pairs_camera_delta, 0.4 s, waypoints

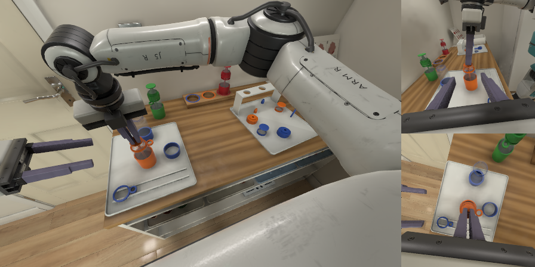R -208 17 421, -9 52 85, 90 -32 29, 7. L -321 54 380, 83 -13 54, 48 66 -58, 72. Base. Head -20 49. Camera 1342, 0 -66 -75

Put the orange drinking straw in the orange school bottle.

R: position x=+0 y=+1 z=+1 rotation rx=+0.5 ry=+0.0 rz=+0.0 grip=+13 | L: position x=+0 y=+0 z=+0 | base forward=+0 left=+0 turn_left=+0.0
